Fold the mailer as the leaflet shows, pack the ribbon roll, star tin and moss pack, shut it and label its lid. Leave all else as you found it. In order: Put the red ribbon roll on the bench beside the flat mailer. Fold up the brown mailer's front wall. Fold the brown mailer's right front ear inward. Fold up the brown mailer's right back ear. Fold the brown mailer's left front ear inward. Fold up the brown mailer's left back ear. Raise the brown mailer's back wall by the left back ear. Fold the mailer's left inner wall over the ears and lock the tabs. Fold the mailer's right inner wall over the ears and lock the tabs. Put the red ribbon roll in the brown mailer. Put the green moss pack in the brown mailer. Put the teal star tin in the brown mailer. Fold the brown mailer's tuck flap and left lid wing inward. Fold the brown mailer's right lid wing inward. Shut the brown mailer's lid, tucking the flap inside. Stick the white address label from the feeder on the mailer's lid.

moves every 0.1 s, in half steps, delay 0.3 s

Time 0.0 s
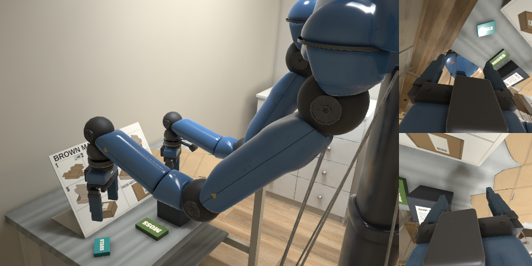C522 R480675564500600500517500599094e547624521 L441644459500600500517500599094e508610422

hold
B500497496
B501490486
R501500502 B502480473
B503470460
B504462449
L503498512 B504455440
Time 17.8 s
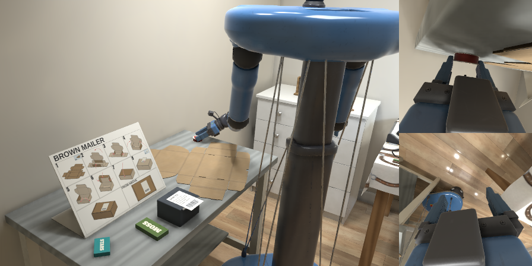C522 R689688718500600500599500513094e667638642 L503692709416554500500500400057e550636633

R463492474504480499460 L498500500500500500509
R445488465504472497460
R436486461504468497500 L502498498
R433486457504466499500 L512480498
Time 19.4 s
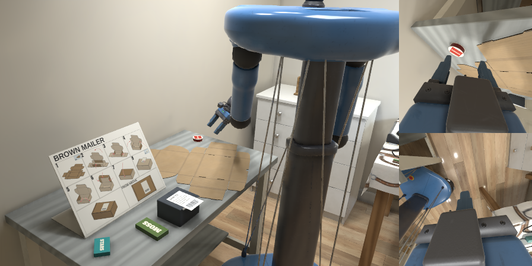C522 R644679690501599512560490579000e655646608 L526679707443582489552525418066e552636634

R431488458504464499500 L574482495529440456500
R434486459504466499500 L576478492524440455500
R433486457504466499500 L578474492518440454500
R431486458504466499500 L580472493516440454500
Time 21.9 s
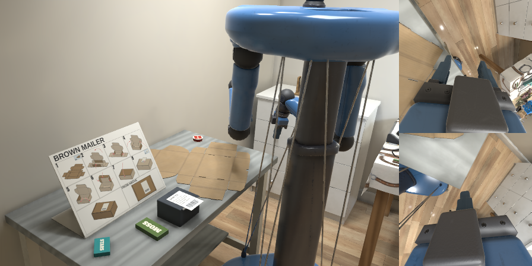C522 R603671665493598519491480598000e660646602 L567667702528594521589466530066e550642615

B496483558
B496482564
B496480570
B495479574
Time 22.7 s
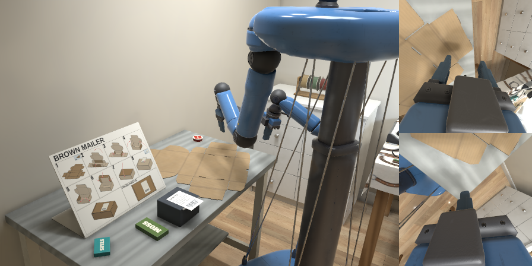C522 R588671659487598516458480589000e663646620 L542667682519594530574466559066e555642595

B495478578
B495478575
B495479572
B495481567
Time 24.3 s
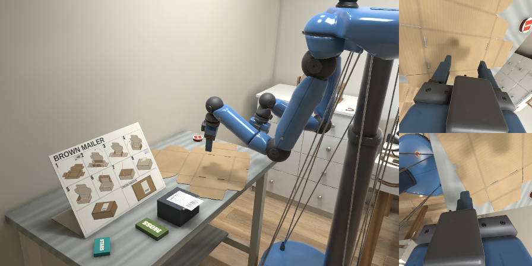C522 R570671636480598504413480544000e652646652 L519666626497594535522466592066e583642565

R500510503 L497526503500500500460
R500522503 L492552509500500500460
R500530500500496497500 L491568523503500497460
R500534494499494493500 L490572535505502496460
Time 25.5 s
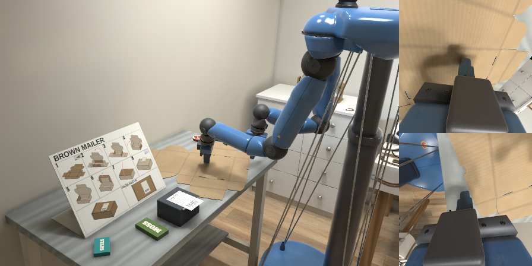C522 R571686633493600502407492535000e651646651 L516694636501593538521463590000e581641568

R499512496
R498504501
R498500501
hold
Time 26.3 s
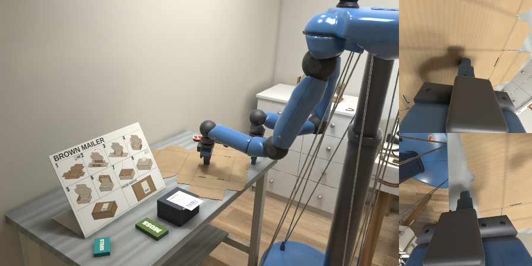C522 R572691630500600502404500529000e647646650 L516695636501592538521462590000e581641568

R496524501 L500528500
R494528502 L500534500
R484524503 L500538500
R471512506
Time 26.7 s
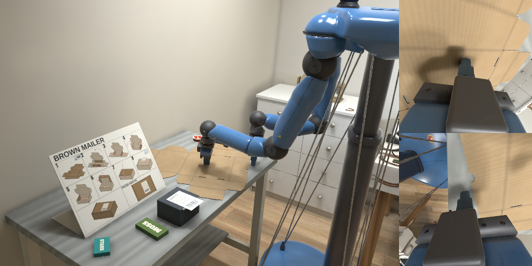C522 R572693630500600502404500528000e647646650 L516696636501592539521462590000e581641568

R470502508491500502500
R478498506477500507500
R483496504465502512500
R483494504461502513500
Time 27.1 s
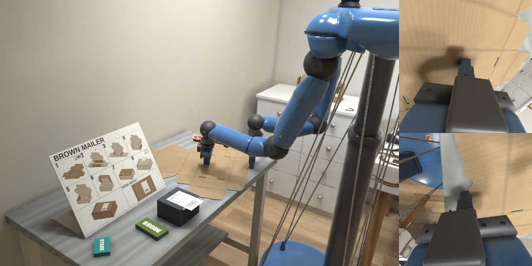C522 R569697630500600501404500528000e645646650 L516696636501592539521461590000e581641568

R483490504469494511500 L502538499
R480488507484478506500
R478480508494474505500
R477470507498486504500
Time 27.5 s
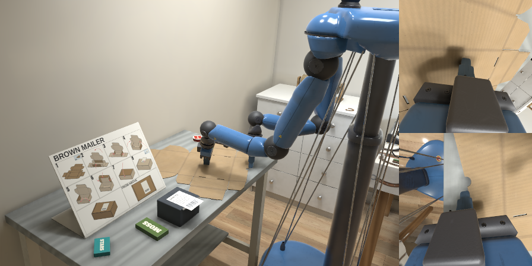C522 R569696630495597476404501527000e650646651 L516696636501592539521461590000e580641568

R471464506500494503500
R464460507
R453460509
R444464512
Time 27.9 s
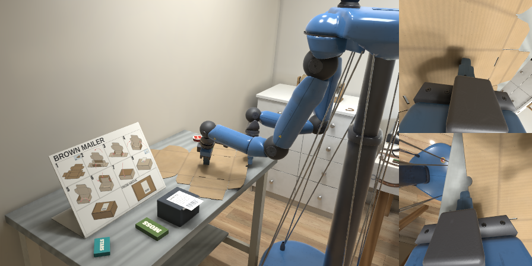C522 R568691631497596471401501513000e648646650 L516696636501592540521461590000e581641568

R434474515502504506500
R426490522507508508500
R424506526509510508500
R429510525509508508500
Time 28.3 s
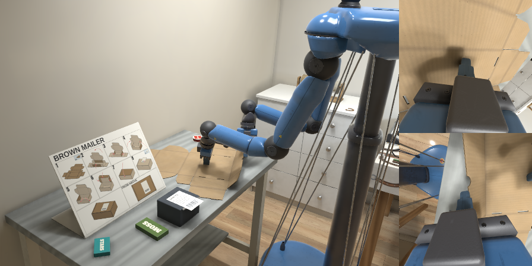C522 R561682632497596471401501513000e640646650 L516696636500592540521461590000e580641568

R436514524508506506500
R442518524508504503500
R456516522
R474508512503500500500
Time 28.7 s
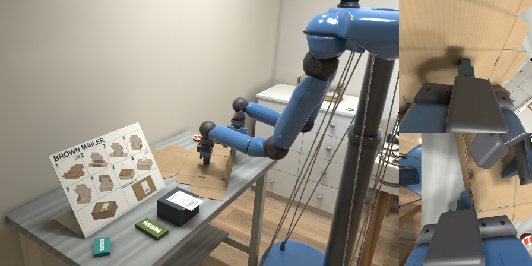C522 R547682636490597477402494519000e630645650 L516696636501592540521461590000e581641568

R487504506
hold
hold
hold
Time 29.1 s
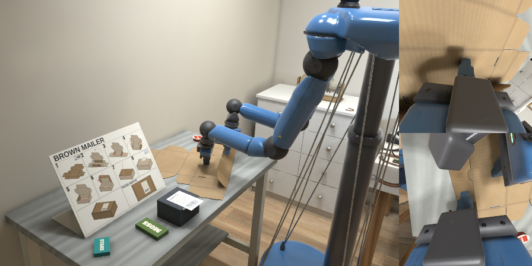C522 R540684639490598481402494520000e624643650 L516696636501592540521461590000e581641568

R511498506504500499500
R540490513510500499500
R570494519514502498500
R586510523517502498500
R585520524518502500500
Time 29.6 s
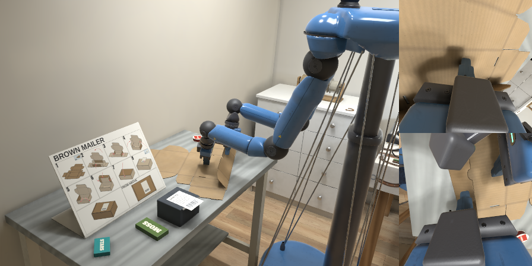C522 R541684639489598482402493520000e625643650 L516696636501592540521461590000e581641568

R574522521516500500500
R549518513510500499500
R518510508
hold
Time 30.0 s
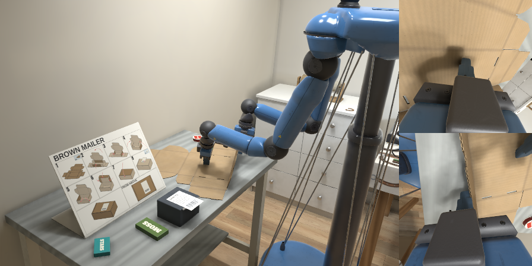C522 R559684644489599494403490520000e642646650 L516696636501592540521461590000e580641568

hold
hold
hold
hold
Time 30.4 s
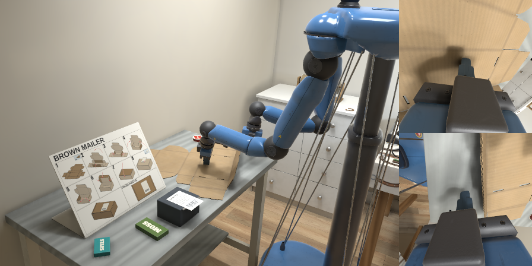C522 R566686645489599499403489520000e650646650 L516696636501592539521461590000e581641568

R493506504
R490506504
hold
hold
hold
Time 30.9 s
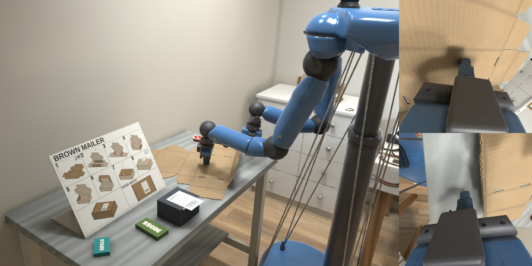C522 R566687646489599499403489520000e650646650 L516696636501592539521461590000e580641568

R509512526501500502540
R526522551503500503540
R540530571504500502540
R540532579504500502540
R505526567504500502540 L503536500
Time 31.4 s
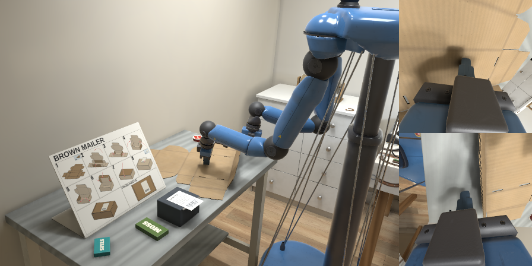C522 R567687648488599499403489520000e651646650 L516696636501592540521461590000e581641568

R467518550503500500540
R441510536502500499532
R433506521
R431500506500500497500 L503534500
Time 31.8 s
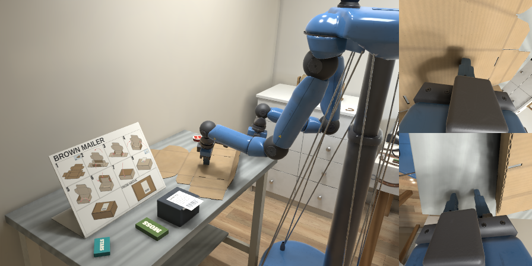C522 R574693662486599502403486519048e659645648 L516696636501592539521461590000e580641568

R432494492500500494500
R435488471499500490500
R442484452498500489500
R462486441498500491500 L503532500
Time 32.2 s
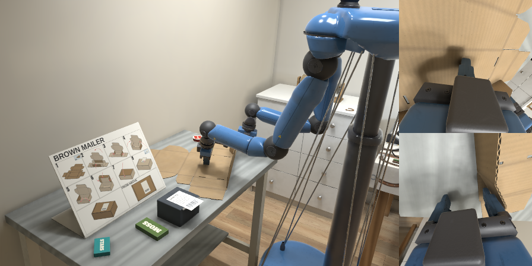C522 R561694667487599502403487519079e646646651 L516696636501592539521461590000e581641568

R480490438
R494494444
R497496457
R496500477
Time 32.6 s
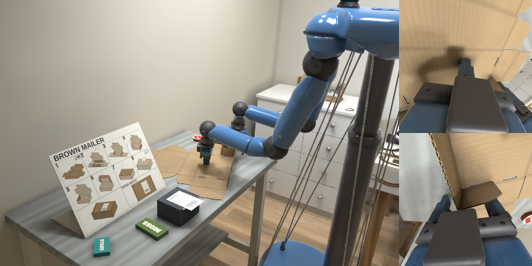C522 R550690657494600502402494519080e632645651 L516696636501592539521462590000e581641568

hold
hold
hold
R497504503499500498500
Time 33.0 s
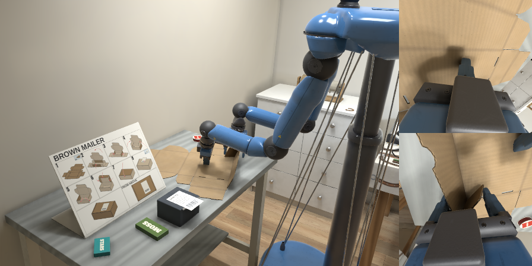C522 R550689648494600502402494519080e631645650 L516696636501592539521462590000e580641568

R496504501499500498460
R494504500499500496460
R494502500499500496460
R494502500
R496504501499498498460
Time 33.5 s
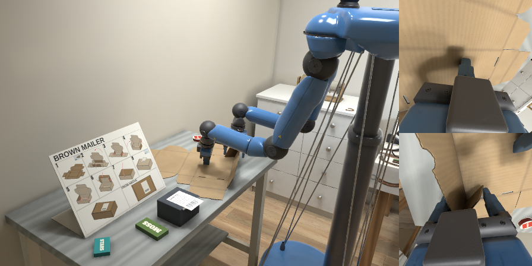C522 R550689647495600501402494519080e631645650 L516696636501592539521462590000e581641568

R494504502499498498460
R494504502499500498460
R494504502500500500490
R495504504500500500490
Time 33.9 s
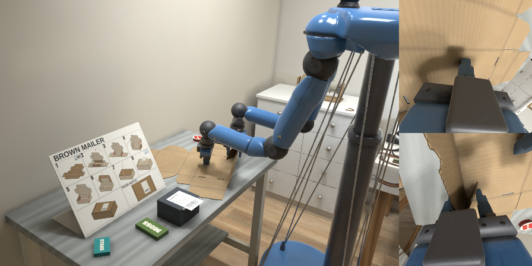C522 R550689647496600501402496519041e630644650 L516696636501592539521462590000e581641568

R497504503500500500493
R497504503500500497493
R497504503500500497492
R494502502500500500490
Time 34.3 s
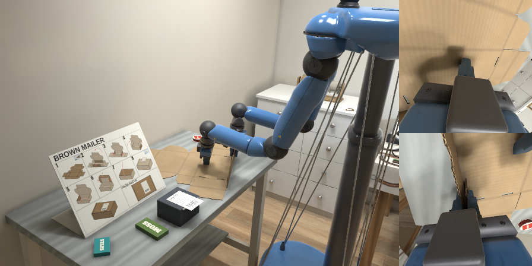C522 R550689647496600501402496519014e630644650 L516696636501592539521462590000e581641568

R494502502500500500492
R494502502499500498493
R494502502499500498492
hold
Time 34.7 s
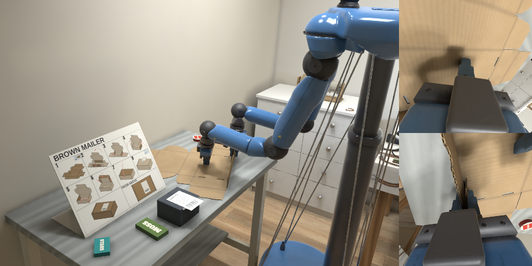C522 R550689647496600501402496519015e630644650 L516696636501592539521462590000e581641568

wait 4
R496502501500498500521
hold
hold
hold
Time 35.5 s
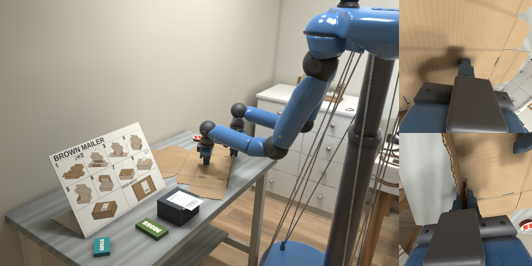C522 R550689647496600501402496520013e630644650 L516696636501592539521462590000e581641568

hold
hold
hold
hold
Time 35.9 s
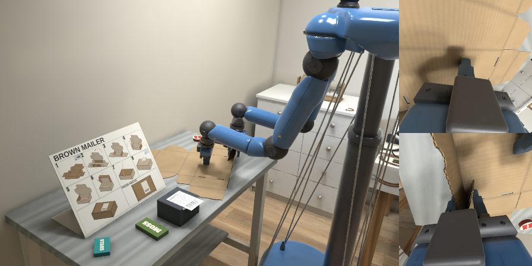C522 R550689647496600501402496519035e630644650 L516696636501592539521462590000e581641568

R495502515
R494500539
R493496559
R491492569
R489490573
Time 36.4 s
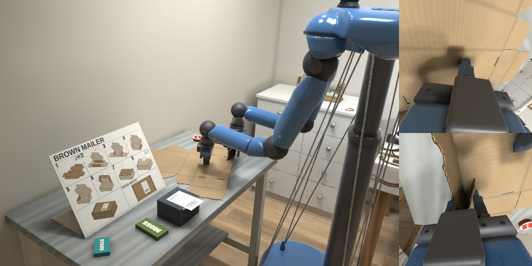C522 R549689649496600501402496519035e630644650 L516696636501592539521462590000e581641568

R489488570
R489492552
R494498524
R495502507
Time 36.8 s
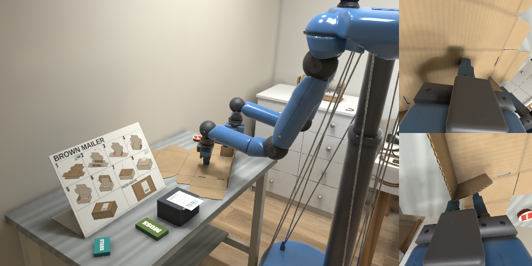C522 R548686664496600501402496519034e628644653 L516696636501592539521462590000e581641568

hold
hold
R475504514499528498465
R453504528499558498500
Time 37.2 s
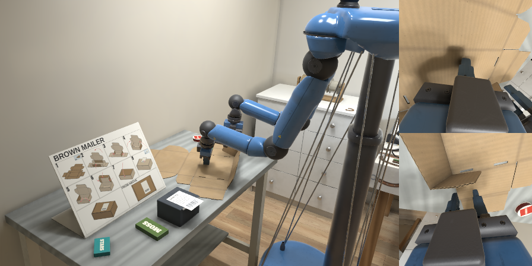C522 R548685668496600501402496519034e626644654 L516696636501592539521462590000e581641568

R438506538497578497500
R430506545497592497500
R424506547499598498500
R423506546499598498500
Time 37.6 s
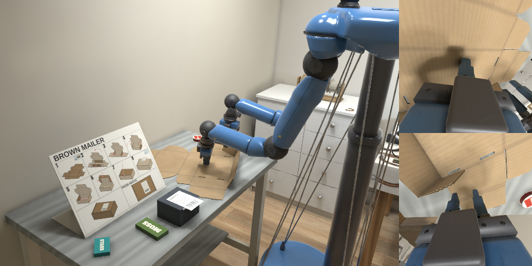C522 R542686672497600501411497546032e622642655 L516696636501592539521462590000e580641568

R422508547499598498500
R420512545499594498500
R424526534499566498500
R435538522499538498500
